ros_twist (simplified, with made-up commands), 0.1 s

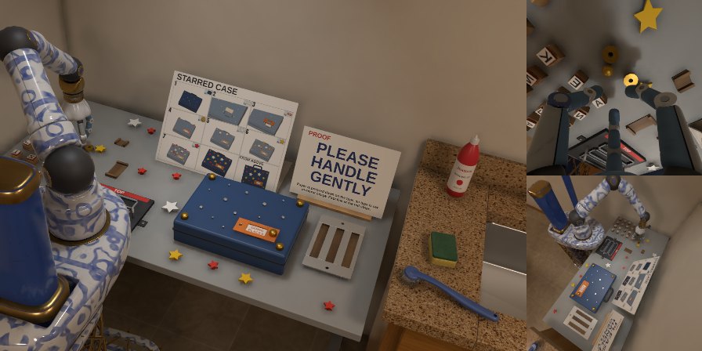R 501 247 66, -1 0 -100, 28 -96 0, 39, tips 0 -27 146, 23 13 146, -24 14 147. Base. Camera -855 -627 1215, 76 15 -63, 26 -96 9

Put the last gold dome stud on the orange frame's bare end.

twist: {linear: {x: 0.017, y: 0.067, z: -0.081}, angular: {x: 0.00, y: 0.00, z: 0.00}}
gripper: {position: 0.039}
thumb: {thumb_x: 0.000, thumb_y: 0.000, thumb_z: 0.000}
index: {index_x: 0.000, index_y: 0.000, index_z: 0.000}
middle: {middle_x: 0.000, middle_y: 0.000, middle_z: 0.000}
cmd_vel: {linear: {x: 0.000, y: 0.000}, angular: {z: 0.00}}
